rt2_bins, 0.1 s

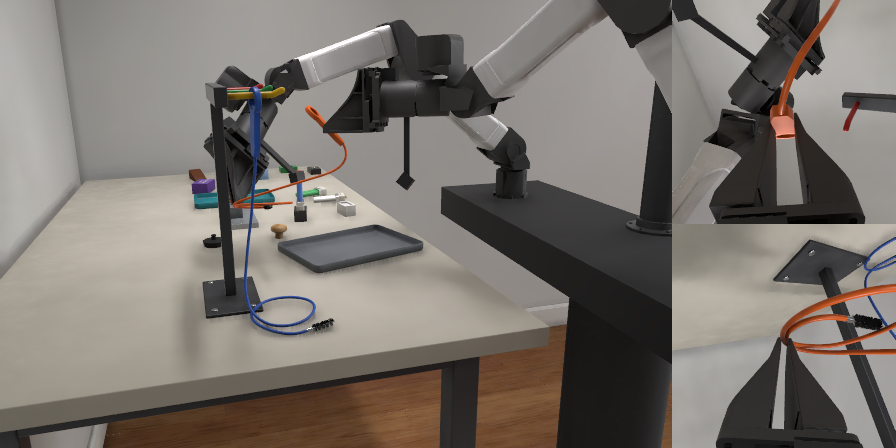R 629 -168 116, 46 63 -62, -54 75 37, 5. L 470 -147 231, 89 -46 -3, 46 88 8, 16. Camera 643 805 331, -18 -95 -26, -98 19 -3

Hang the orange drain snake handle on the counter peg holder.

0 133 129 129 132 131 119 246 134 130 133 120 121 137 211
